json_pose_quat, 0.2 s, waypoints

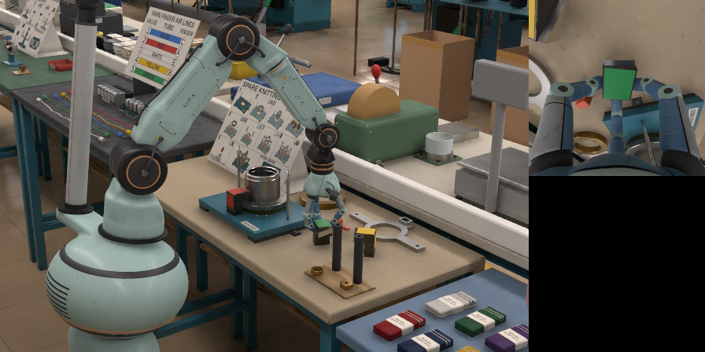R 428 -138 55, 0 0 -100, -63 78 0, 29, tips 0 -27 146, 21 18 146, -11 6 141. Base. Camera -891 -1615 937, 57 74 -35, 79 -61 0
{"arm": {"position": [0.428, -0.138, 0.055], "rotation": [0.002, -0.331, 0.943, -0.001], "gripper": 0.029, "thumb": [0.000, -0.027, 0.146], "index": [0.021, 0.018, 0.146], "middle": [-0.011, 0.006, 0.141]}, "base": [0.000, 0.000, 0.000]}

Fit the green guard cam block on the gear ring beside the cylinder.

{"arm": {"position": [0.428, -0.138, 0.056], "gripper": 0.015, "thumb": [0.000, -0.004, 0.135], "index": [-0.002, -0.006, 0.130], "middle": [0.002, -0.001, 0.132]}}
